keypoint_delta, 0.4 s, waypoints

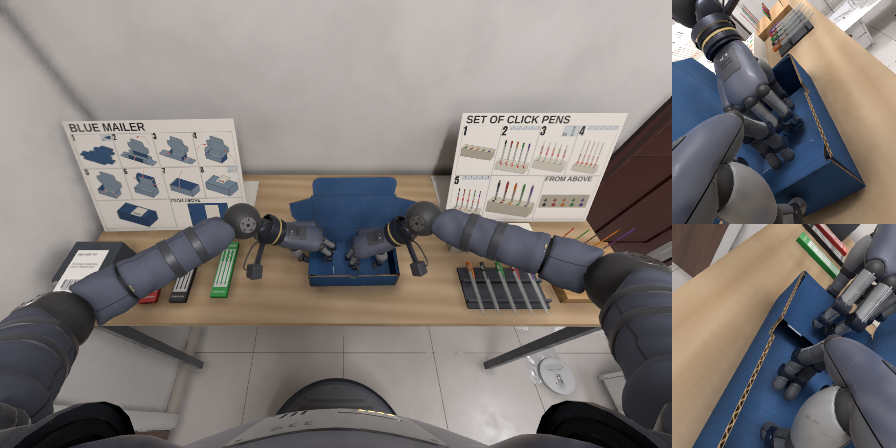R 77 655 343, 0 100 6, -100 0 1, 29, tips 15 22 124, 24 68 124, 6 65 124, -11 43 56, -22 42 51. L -51 621 343, 16 98 10, -98 17 -9, 36, tips 15 -23 124, 24 -74 125, 6 -74 124, -10 -40 64, -22 -40 58. Base. Head 0 54. Camera 672, 0 81 59, 100 0 0

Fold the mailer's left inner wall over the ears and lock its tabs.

R504520499483500498513500498t500508500i500499501m500501501r501500500l500499501 L517514506466493497451513495t501495500i500504500m500504500r500500500l501500499 B500500500
